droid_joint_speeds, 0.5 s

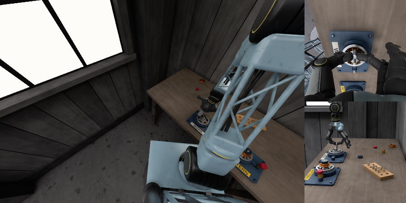R joints 8 22 -16 138 15 22 11, 454 -163 948, 0 0 -100, 67 -74 0, 7, tips 0 -17 157, 30 95 176, 0 13 160, -30 94 177. Torso joints 547. Base. Camera 13 210 1689, 58 5 -81, 9 -100 0

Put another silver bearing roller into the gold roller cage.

[0.03, 0.04, 0.04, 0.01, 0.02, -0.05, -0.04, 1.00, 0.000, 0.000, 0.000, 0.000, 0.000, 0.000, 0.000, 0.000, 0.000, 0.000, 0.000, 0.000, 0.000, 0.000, 0.000, 0.000]
